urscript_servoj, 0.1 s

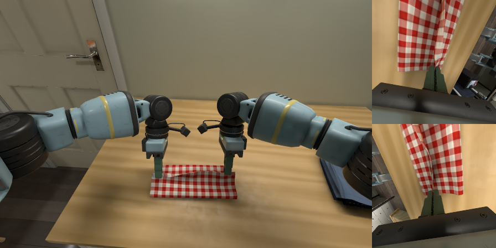R joints 111 15 -91 65 102 -100 -43, 530 -99 837, -40 -3 -92, 91 6 -40, 2. L joints 112 21 -95 71 108 -97 -35, 505 116 832, -46 -3 -89, -88 -7 46, 2. Torso joints 380. Base. Head 5 40. Camera 209 7 1292, 76 6 -65, 8 -100 0
servoj([1.9372, 0.2607, -1.5926, 1.1297, 1.7718, -1.7452, -0.7495]) # right
rq_move(251) # right
servoj([1.9491, 0.3585, -1.6534, 1.2445, 1.8884, -1.6917, -0.6073]) # left
rq_move(249) # left
set_torso([0.380])
set_base([0.000, 0.000, 0.0000])
set_head([0.0808, 0.7016])

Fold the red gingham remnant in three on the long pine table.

servoj([1.9280, 0.1800, -1.5941, 0.9421, 1.7586, -1.7713, -0.8551]) # right
rq_move(255) # right
servoj([1.9363, 0.3097, -1.6509, 1.1177, 1.8851, -1.7218, -0.6811]) # left
rq_move(253) # left
set_base([0.000, 0.000, 0.0001])
set_head([0.0799, 0.7003])
